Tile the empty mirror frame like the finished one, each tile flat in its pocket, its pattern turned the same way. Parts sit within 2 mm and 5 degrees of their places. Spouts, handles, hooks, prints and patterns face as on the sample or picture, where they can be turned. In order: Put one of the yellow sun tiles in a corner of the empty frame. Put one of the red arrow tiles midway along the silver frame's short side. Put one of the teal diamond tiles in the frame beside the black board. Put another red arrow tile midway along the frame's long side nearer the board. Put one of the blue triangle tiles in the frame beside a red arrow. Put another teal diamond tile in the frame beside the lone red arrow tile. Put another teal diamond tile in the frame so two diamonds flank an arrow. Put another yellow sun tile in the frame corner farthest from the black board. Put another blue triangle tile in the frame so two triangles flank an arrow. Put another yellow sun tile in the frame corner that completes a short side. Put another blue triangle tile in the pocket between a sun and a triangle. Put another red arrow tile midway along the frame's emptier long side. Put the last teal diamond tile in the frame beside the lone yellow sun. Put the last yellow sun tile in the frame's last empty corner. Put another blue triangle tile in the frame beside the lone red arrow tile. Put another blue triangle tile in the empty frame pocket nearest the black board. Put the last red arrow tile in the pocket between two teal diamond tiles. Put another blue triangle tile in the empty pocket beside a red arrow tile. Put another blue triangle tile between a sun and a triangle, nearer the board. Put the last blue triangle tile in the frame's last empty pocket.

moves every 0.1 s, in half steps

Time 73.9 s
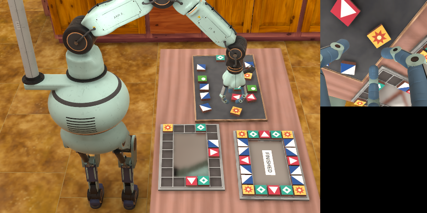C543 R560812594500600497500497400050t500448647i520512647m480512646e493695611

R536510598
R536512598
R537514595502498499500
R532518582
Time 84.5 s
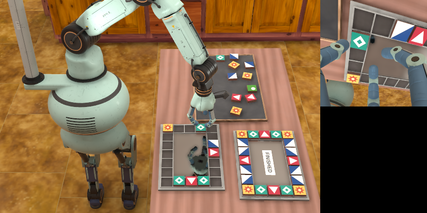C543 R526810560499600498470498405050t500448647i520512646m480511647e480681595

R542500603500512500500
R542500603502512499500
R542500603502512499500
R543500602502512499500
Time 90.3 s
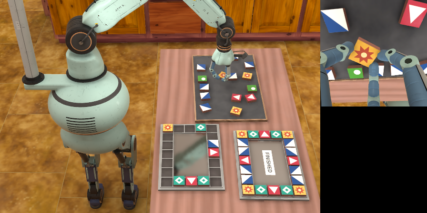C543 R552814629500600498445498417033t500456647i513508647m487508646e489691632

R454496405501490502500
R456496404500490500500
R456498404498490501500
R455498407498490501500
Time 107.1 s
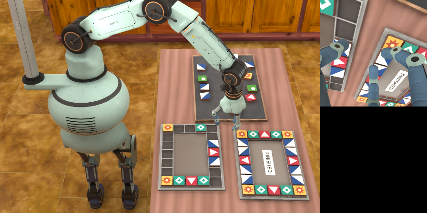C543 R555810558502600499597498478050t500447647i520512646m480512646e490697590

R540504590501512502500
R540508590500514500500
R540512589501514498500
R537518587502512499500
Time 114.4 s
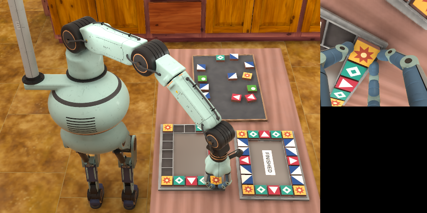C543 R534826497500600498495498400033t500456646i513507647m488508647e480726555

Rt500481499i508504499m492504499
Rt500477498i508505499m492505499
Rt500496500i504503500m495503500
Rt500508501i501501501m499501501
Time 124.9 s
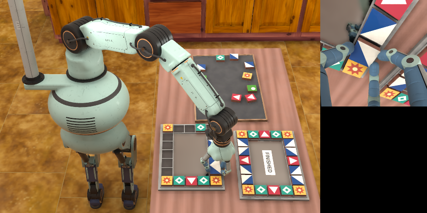C543 R539825512502600500600498496033t500457647i513508646m488508646e484716563

R500508500
R500506500
hold
hold
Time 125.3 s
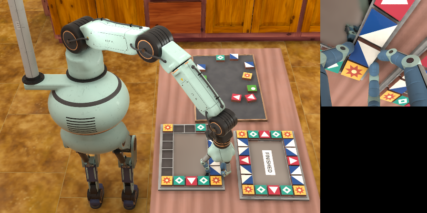C543 R539826512502600500600498496033t500457647i513508646m488508646e484717562

hold
Rt500486499i509505499m491505499
Rt500477499i508504499m492504499
Rt500473497i507505498m492505498
Rt500496500i504503501m496502501
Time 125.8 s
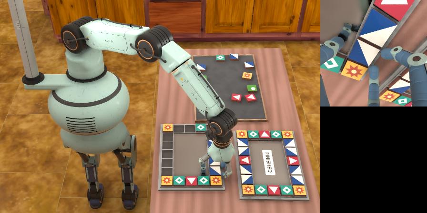C543 R539826512502600500600498496058t500435646i520512644m481512645e484717563

Rt500510501i501500502m499500502
Rt500514502i499499503
hold
Rt500504500i498499500m501499500
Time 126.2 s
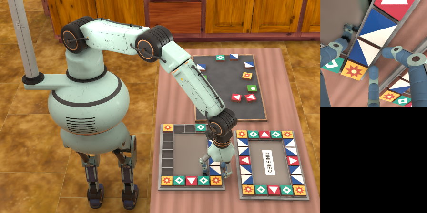C543 R539826512502600500600498496052t500446647i521512647m480512647e484717563

hold
hold
hold
R500488500
R501474502
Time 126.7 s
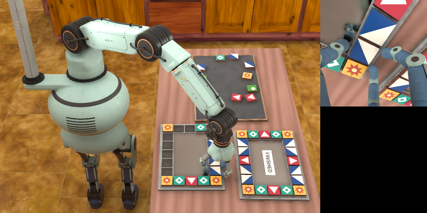C543 R539824512502600500600498496050t500448647i520511646m480512647e484716563

R503464510500498500500
R510460520500496500500
R520462540500496500500
R530466560500494500500
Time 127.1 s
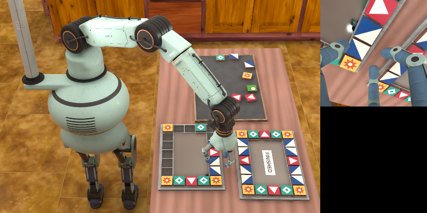C543 R542816519502600500600498498049t500448647i520511646m480512647e484710567

R538472576500492500500
R544478587500492500500
R545482593500494500500
R545486593500494500500
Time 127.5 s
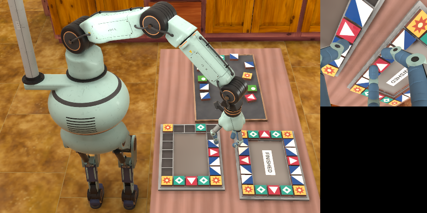C543 R552812538502600499600498504049t500448647i520511646m480512647e488704578

R545492593502492499500
R545494593502492499500
R543496594501494502500
R546498595500494500500
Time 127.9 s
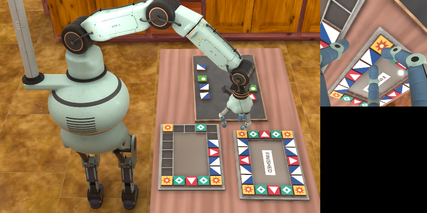C543 R562810558502600500600498509049t500448647i520511646m480512647e493703590

R545500593502492499500
R545500591502492499500
R545504593500492500500
R546506595500494500500
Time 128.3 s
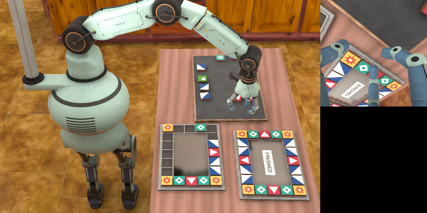C543 R570811576502600500599498514049t500448647i520511646m480512647e497706601

R545508593500494500500
R545510591502492499500
R545514591502492499500
R544516589501494498500
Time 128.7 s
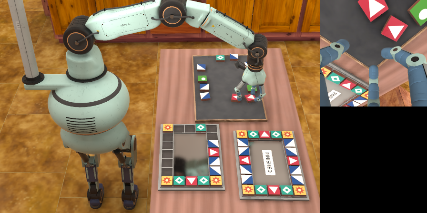C543 R582813599501600500598499520049t500448647i520511646m480512647e501714611

R538518576499494498500
R530518560500492500500
R520522542502494499500
R511520524502496499500
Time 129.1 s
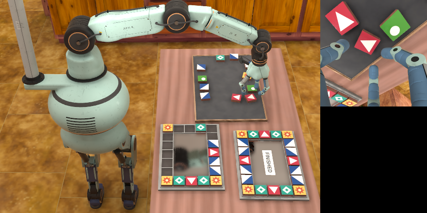C543 R587818611502600500597498524049t500448647i520511646m480512647e504725617

R505512509
R503504503
hold
hold
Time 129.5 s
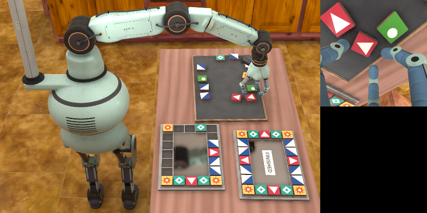C543 R588819612502600501597498525049t500448647i520511646m480512647e505728617

R499514496
R500526494
R501530496
R502526499
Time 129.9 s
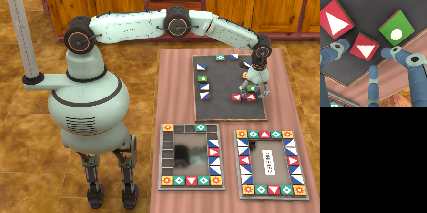C543 R588823611502600501597498525049t500448647i520511646m480512647e505731617

R500520500
R500512500
R500506500
hold
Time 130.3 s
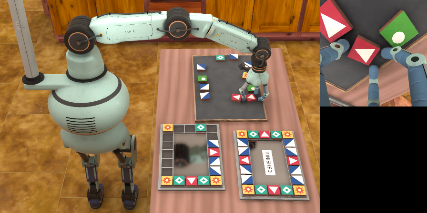C543 R588826611502600501597498525049t500448647i520511646m480512647e505733617

hold
Rt500509500i494496500m507496500
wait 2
Rt500504500
Rt500505500i497498500m502498500
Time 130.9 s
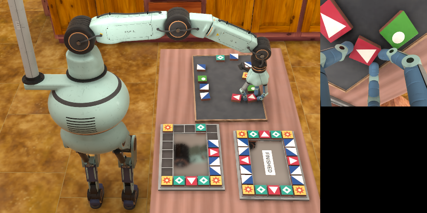C543 R588826611502600501597498525036t500455647i515509647m486509647e505733617

Rt500507500i496497500m503497499
Rt500508499i495496499m503496498
Ri495496498m503495497
Rt500508498i495495497m503494497
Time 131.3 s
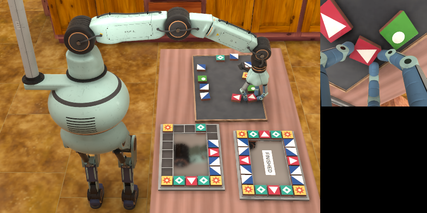C543 R588826611502600501597498525033t500456647i512508647m487508647e505733617

Rt500509497i497494496m503494497
hold
hold
R500486500
